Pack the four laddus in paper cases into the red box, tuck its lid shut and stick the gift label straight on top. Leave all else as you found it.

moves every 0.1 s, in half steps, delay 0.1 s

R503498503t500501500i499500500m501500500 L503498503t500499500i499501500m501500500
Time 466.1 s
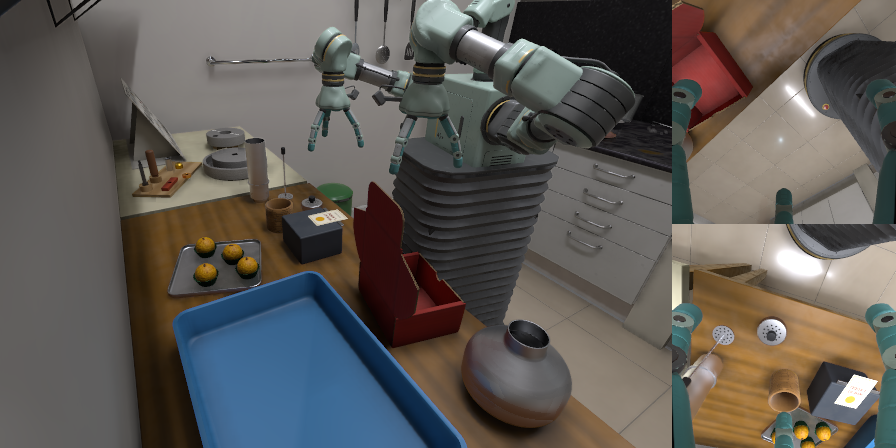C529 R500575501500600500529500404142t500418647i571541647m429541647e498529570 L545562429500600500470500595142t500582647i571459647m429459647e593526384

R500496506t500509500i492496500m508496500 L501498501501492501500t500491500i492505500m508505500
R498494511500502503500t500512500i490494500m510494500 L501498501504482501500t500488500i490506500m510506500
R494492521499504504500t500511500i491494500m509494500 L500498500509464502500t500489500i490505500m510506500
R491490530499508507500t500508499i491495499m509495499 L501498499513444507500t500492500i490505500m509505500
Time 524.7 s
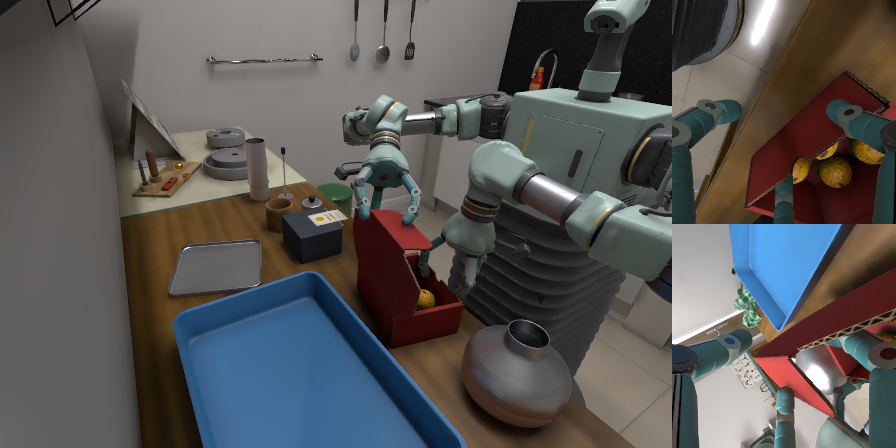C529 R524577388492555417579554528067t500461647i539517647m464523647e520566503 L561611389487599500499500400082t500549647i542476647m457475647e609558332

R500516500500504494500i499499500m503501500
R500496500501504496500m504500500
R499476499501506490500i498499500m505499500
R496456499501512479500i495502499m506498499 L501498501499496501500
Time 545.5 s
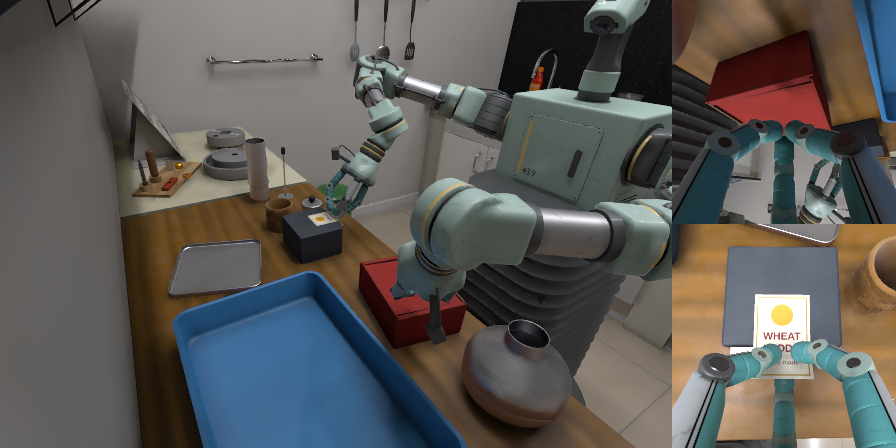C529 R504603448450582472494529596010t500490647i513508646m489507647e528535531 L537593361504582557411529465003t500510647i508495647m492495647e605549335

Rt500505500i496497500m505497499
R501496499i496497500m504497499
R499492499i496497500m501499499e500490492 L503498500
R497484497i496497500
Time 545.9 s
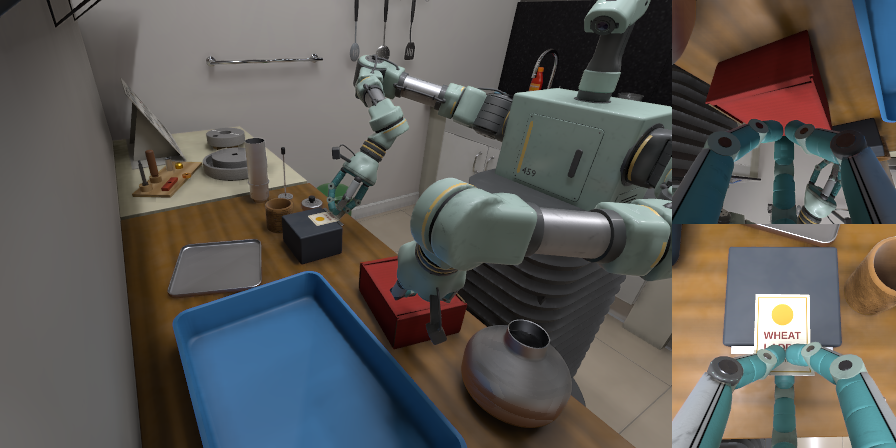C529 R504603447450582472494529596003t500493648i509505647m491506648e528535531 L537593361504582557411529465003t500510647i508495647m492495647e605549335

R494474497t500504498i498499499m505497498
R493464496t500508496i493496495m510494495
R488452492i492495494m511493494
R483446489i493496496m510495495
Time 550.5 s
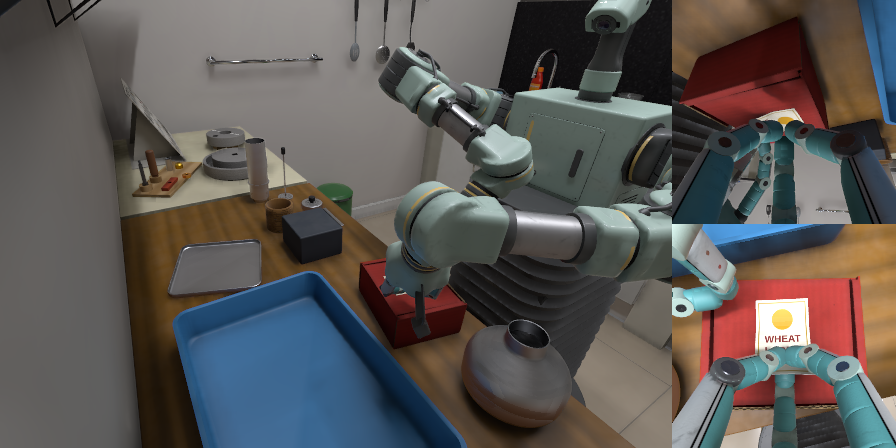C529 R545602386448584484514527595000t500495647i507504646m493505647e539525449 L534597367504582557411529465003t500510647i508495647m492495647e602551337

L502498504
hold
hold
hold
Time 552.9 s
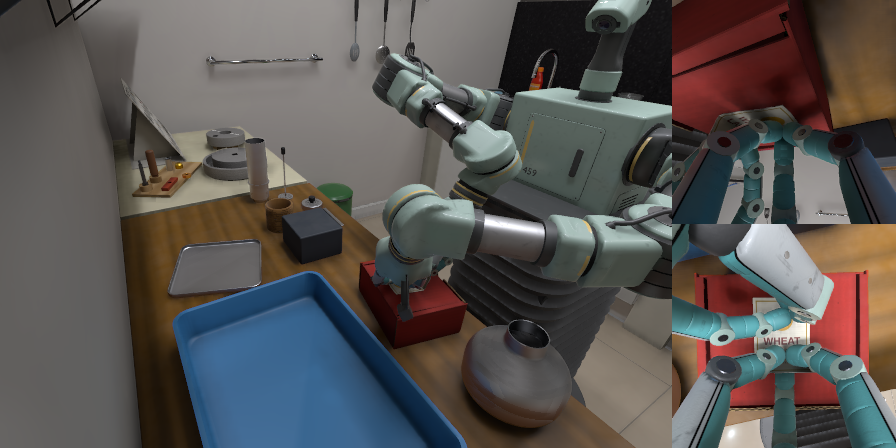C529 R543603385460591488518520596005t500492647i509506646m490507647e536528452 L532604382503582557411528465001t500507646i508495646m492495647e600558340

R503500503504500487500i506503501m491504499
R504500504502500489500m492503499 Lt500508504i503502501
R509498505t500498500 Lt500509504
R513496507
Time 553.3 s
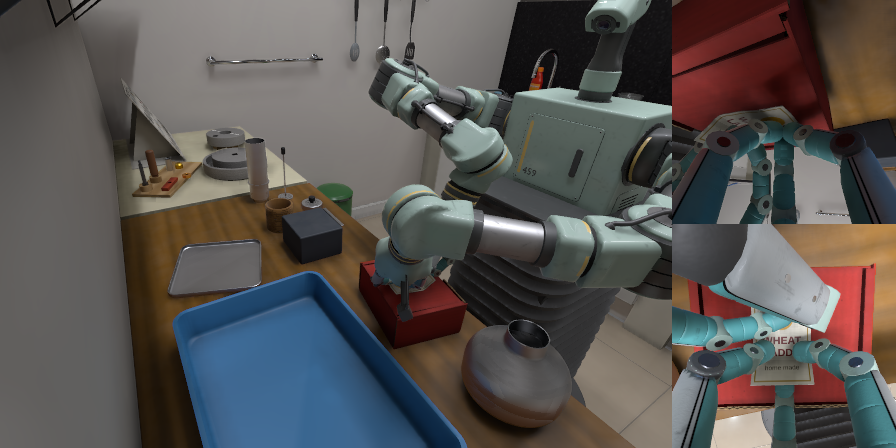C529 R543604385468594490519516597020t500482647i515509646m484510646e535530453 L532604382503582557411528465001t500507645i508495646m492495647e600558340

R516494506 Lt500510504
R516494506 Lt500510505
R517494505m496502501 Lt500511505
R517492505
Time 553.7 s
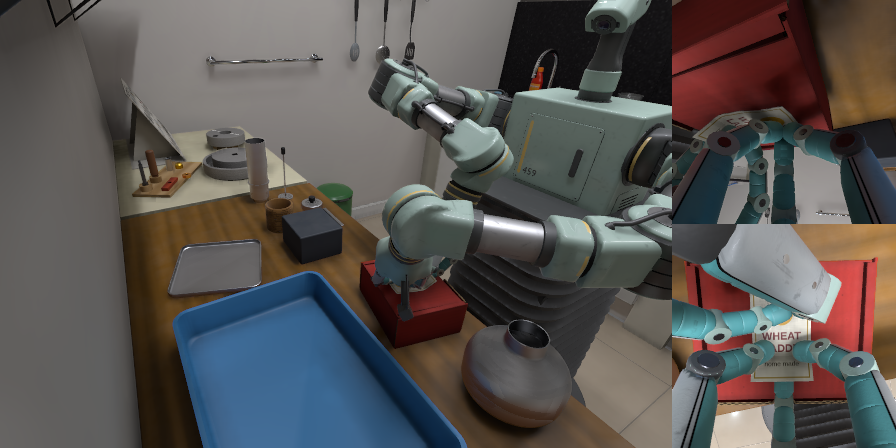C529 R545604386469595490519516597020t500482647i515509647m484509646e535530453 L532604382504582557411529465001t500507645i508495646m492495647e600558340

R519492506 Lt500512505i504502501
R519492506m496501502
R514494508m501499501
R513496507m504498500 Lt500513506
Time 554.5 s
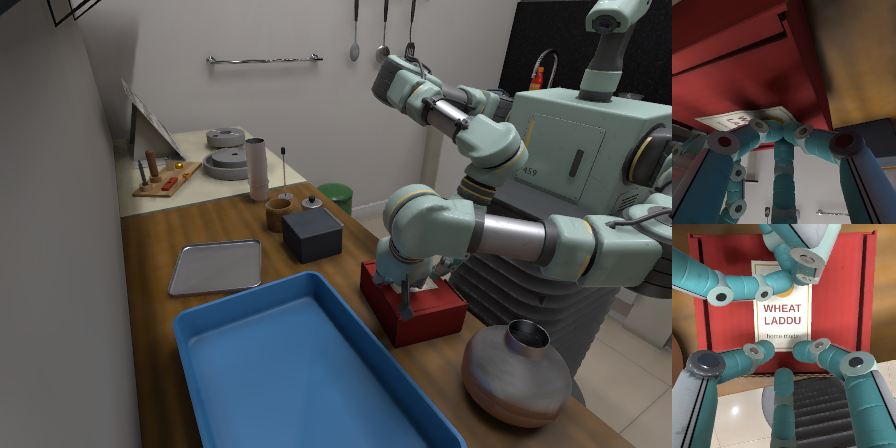C529 R552602388469595490519516597020t500482647i515509647m484509647e536528452 L532604382504582557411529465002t500508646i508496646m491495647e600558340

Lt500514505
R506498503 Lt500515505
hold
hold
Li504499502
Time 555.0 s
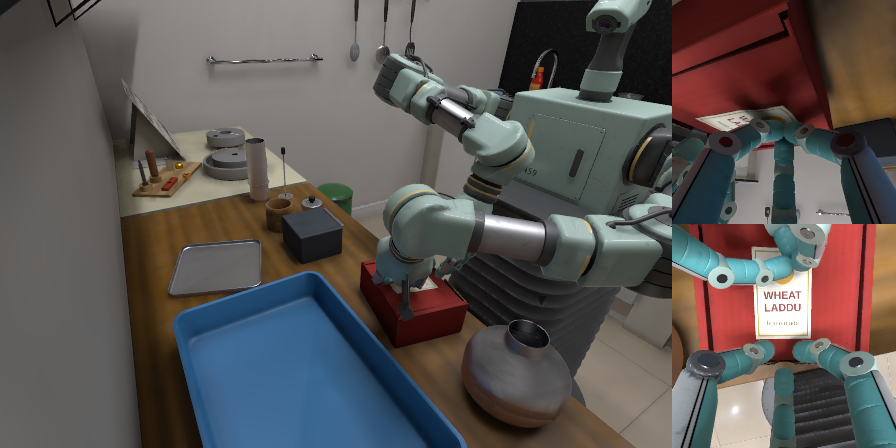C529 R554602389469595490519516597020t500482647i515509647m484509647e536528452 L532604382504582557411529465002t500509646i508497647m491495647e600558340

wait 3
R499500501
Li505498502
hold
hold
R498480517501500496500 L500504500i505498502
R494464536502500491500 L501492501
R485448557504500490500 L504480501i505498502
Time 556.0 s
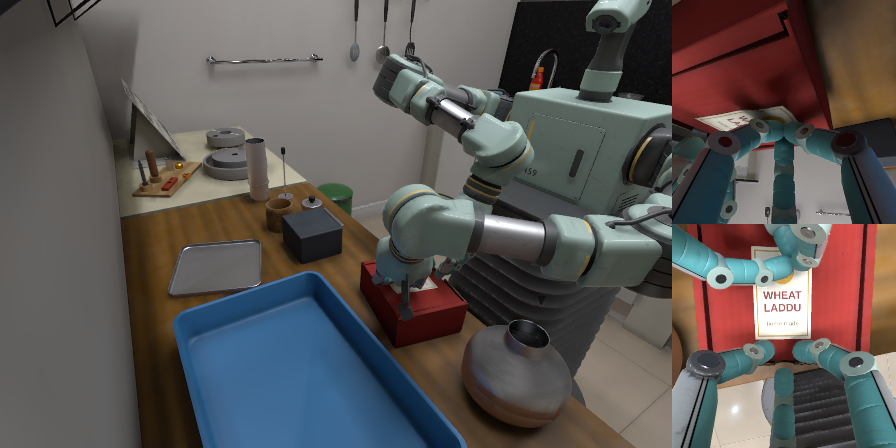C529 R554602389470595491519516597020t500482647i515509647m484509647e536528452 L532604382504582557411529465002t500509646i508496647m491495647e600558340

R477442572502500491500 L512472505t500511504i501499500
R471442582 L527478512t500503502i497500499
R468446585 L542488517t500492498
R472456575 L539508514t500489496i497501499
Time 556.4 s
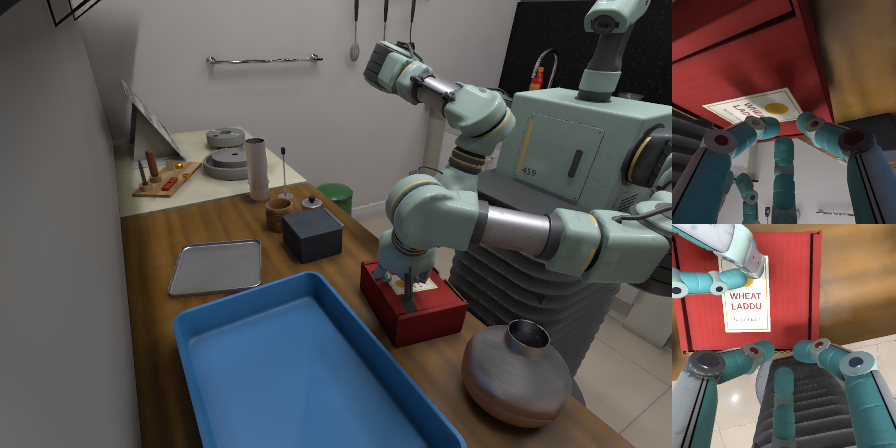C529 R550592401475596492520513597020t500482647i515509647m484509647e532522466 L534600383504582557411529465013t500522651i511494648m491495647e601556338

R478466556 L526520507t500491496
R486480533 L510528504
L503526500t500498499
L501516501
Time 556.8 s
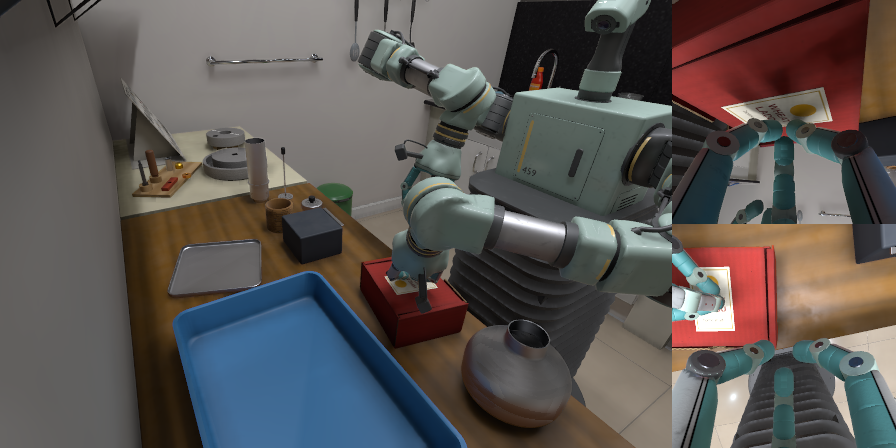C529 R545585412475596492520513597020t500482647i515509647m484509647e529518479 L539603385504582557411529464004t500511647i509495647m491495647e605559335

hold
L504500501
L504488501t500503502i501501500
L507476504
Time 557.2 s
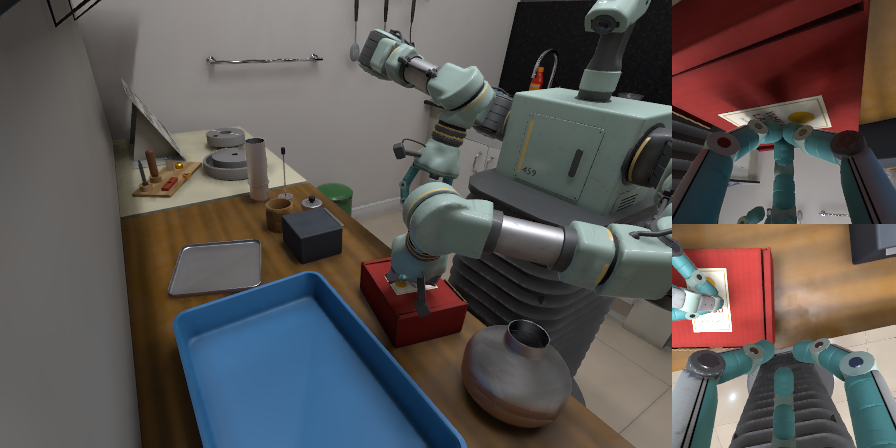C529 R545585412475596492520513597020t500482647i515509647m484509647e529517479 L539604384503582557411528465002t500508645i508495646m491495647e605559335

L513468507
L529474510
L542490514t500499500
L536510511
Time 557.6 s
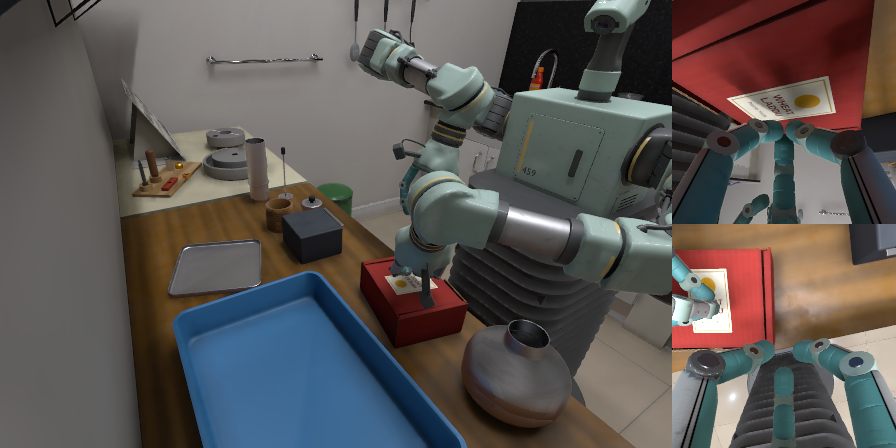C529 R545585412475596492520513597020t500482647i515509647m484509647e529517479 L541600385504582557411529465004t500510647i508495646m491495647e607557334

L520524508t500499499
L506528503
L503524503
L503514503
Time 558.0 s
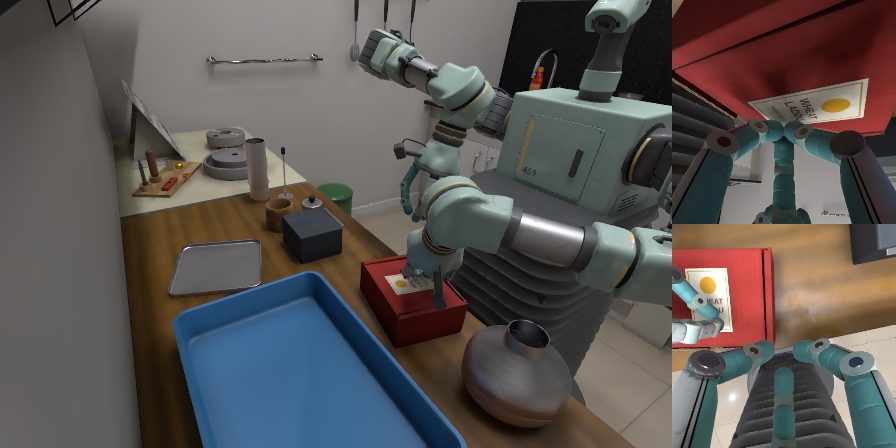C529 R545585412475596492520513597020t500482647i515509647m484509647e530517479 L545604387504582557411529465003t500509646i508495646m491495647e610560331

Lt500502501
L504496501
L504480501t500503502
L504464496t500503502
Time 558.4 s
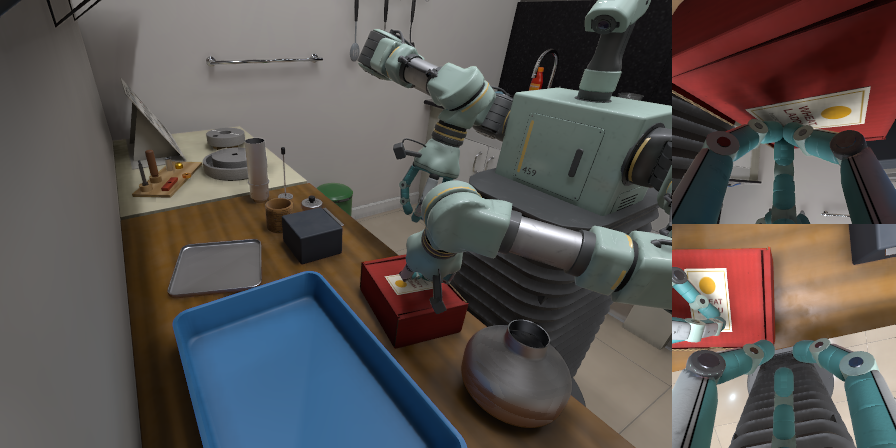C529 R545585412475596492520513597020t500482647i515509647m484509647e529517479 L545604387504582557411528465002t500508645i508495646m491495647e610561331

L508448486t500501501
L518444462
L527444441t500499499
L530452435
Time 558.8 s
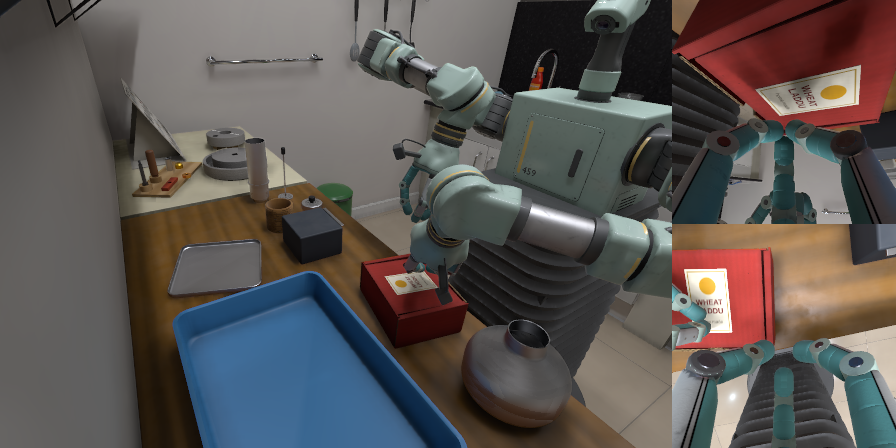C529 R545585412475596492520513597020t500482647i515509647m484509647e529517479 L547597384504582557411529465004t500510647i508495646m491495647e611556330

L523460445
L516476468
hold
hold
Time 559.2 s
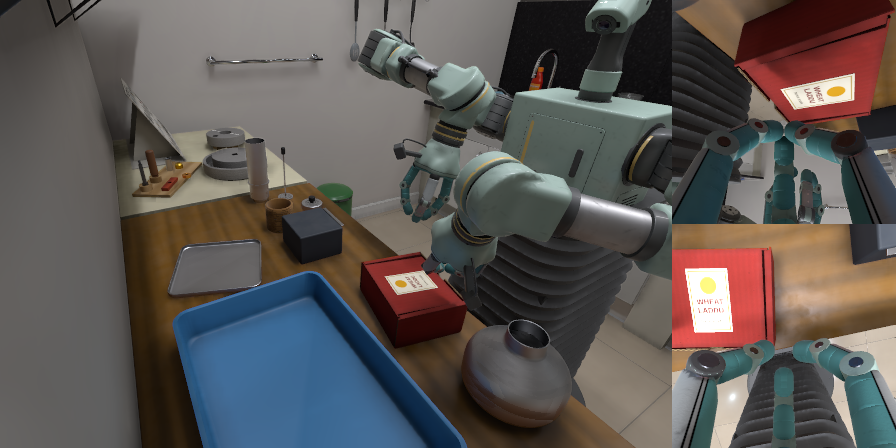C529 R545585412475596492520513597020t500482647i515509647m484509647e529517479 L551590373504582557411528464003t500509646i508495646m491495647e617551326

hold
hold
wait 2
R503496503
hold
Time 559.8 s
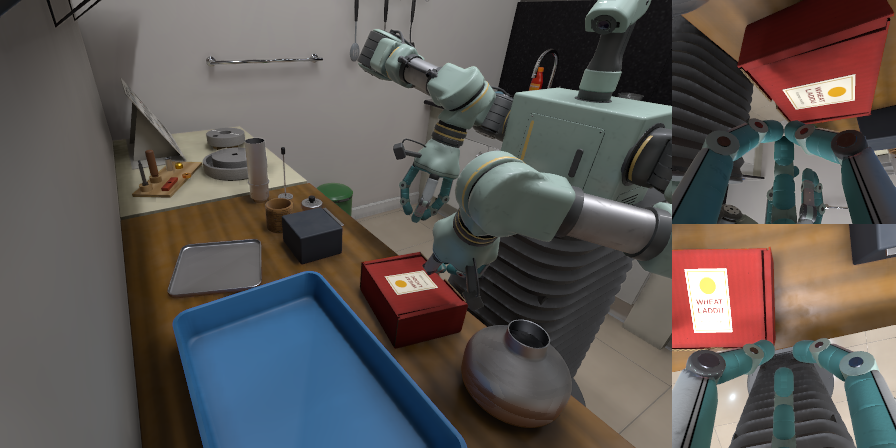C529 R545585412475596492520513597020t500482647i515509647m484509647e529517479 L551590373504582557411529465003t500509646i508495646m491495647e617550326

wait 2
R499482513t500496500i504502500m497502500 L505482491t500505500i504497500m496498500
R497466524t500488500i511506500m490506500 L510464477t500513500i511493500m489494500
R491450536t500480500i518510500m483510500 L517438455t500521500i518489500m482489500
R492448539m485509500 L522422447t500524500i522487500m478487500
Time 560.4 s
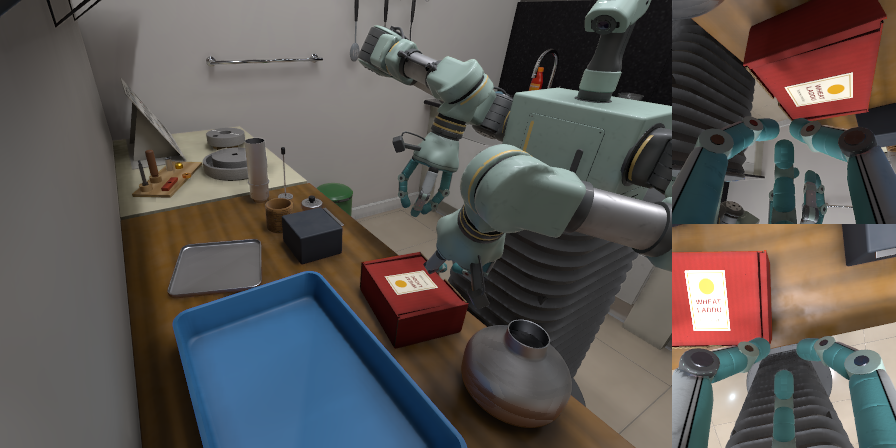C529 R545582415475596492520513597033t500474647i521512647m479512647e530516481 L552586370504582557411529465017t500518646i514492646m486492647e618549326

R493458529 L519424450t500518500
R498476517 L516442463500502500500
L509470478
hold
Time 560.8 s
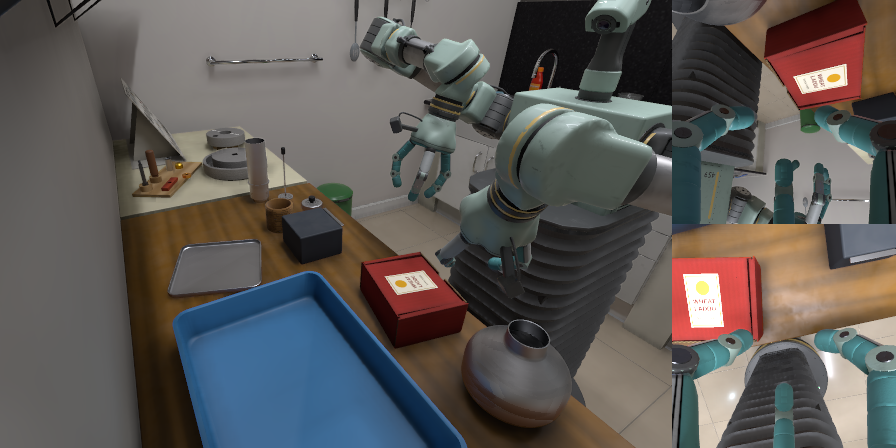C529 R543575419475596492520513597061t500461647i533519647m467519647e531512488 L555574361504582557411529465060t500539646i533481646m467481647e622540325

R500498503
hold
hold
hold
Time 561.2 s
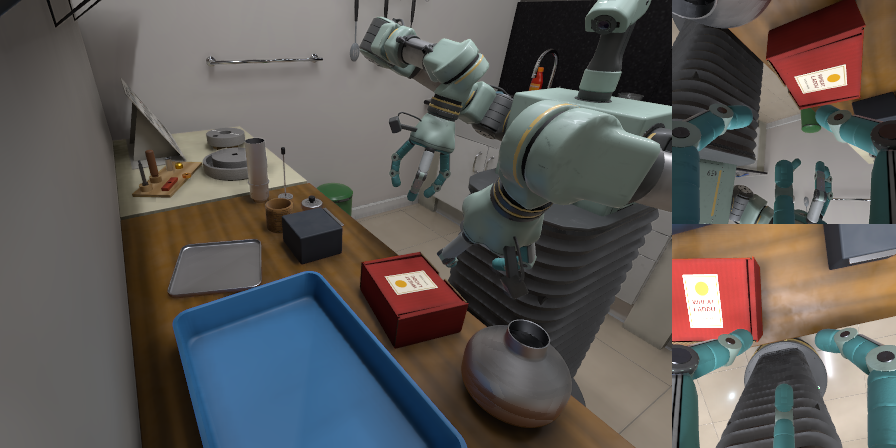C529 R543575419475596492520513597062t500461647i533519647m467519647e531512488 L555573360504582557411529465062t500539646i533480646m466481647e622539325

L503496503
hold
hold
hold
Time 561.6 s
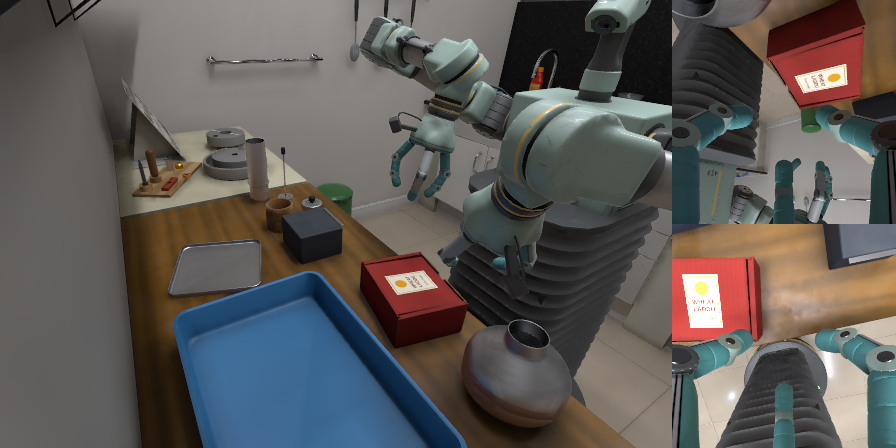C529 R543575419475596492520513597062t500461647i533519647m467519647e531512488 L555573360504582557411529465062t500539646i533480646m466481647e622539325

hold
hold
hold
hold
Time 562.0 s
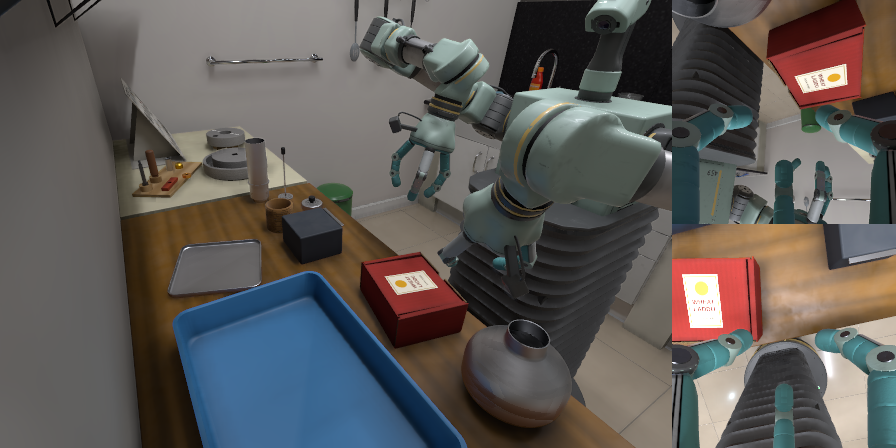C529 R543575419475596492520513597062t500461647i533519647m467519647e531512488 L555573360504582557411529465062t500539646i533480646m466481647e622539325

done
